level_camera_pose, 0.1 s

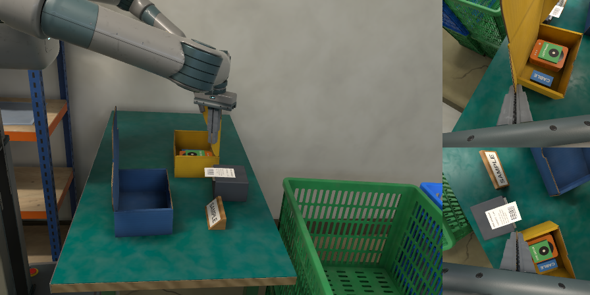R 18 520 1160, 2 100 0, -92 2 40, 3. L -25 531 1478, 34 86 -38, -77 3 -63, 3. Base. Camera 695, 4 43 90, 100 -9 0
R505630540502600500408502540003 L494633620534586462423503437003 B500500500

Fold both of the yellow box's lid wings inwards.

R502630541503600501415502552003 L492633618539585466431502427003
